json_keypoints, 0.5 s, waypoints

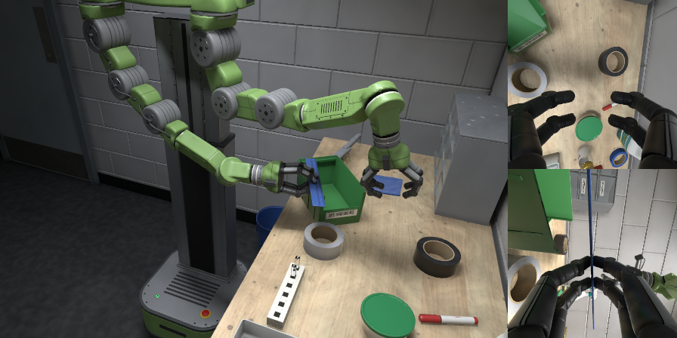R 175 550 187, -16 99 2, -12 -4 99, 0, tips 18 -6 145, 18 6 146, -18 6 146, -18 -6 146. L 240 769 244, -10 27 -96, 3 96 27, 46, tips 19 31 131, 18 -31 131, -18 -31 131, -18 31 131. Camera 1104 737 794, -79 -32 -52, -38 93 1
{"right": {"points": [193.5, 431.7, 183.9, 176.0, 550.6, 176.8, 173.7, 549.8, 196.7], "thumb": [18.4, -6.3, 145.5], "index": [18.4, 5.5, 145.9], "middle": [-18.4, 5.5, 145.9], "ring": [-18.4, -6.4, 145.5]}, "left": {"points": [251.6, 736.0, 359.1, 240.7, 800.3, 253.1, 238.9, 736.8, 235.3], "thumb": [18.7, 31.1, 130.6], "index": [18.4, -30.8, 130.8], "middle": [-18.4, -31.1, 130.8], "ring": [-18.4, 30.8, 130.8]}}

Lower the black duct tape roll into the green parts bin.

{"right": {"points": [118.0, 431.8, 185.4, 91.5, 549.1, 192.5, 79.6, 543.8, 207.6], "thumb": [18.4, 25.3, 123.3], "index": [18.4, -37.1, 110.5], "middle": [-18.4, -36.8, 110.7], "ring": [-18.4, 35.6, 111.6]}, "left": {"points": [184.2, 866.6, 335.6, 180.1, 953.5, 246.6, 163.7, 896.8, 216.6], "index": [18.4, -30.9, 130.7], "middle": [-18.4, -31.2, 130.7], "ring": [-18.4, 30.4, 130.7]}}
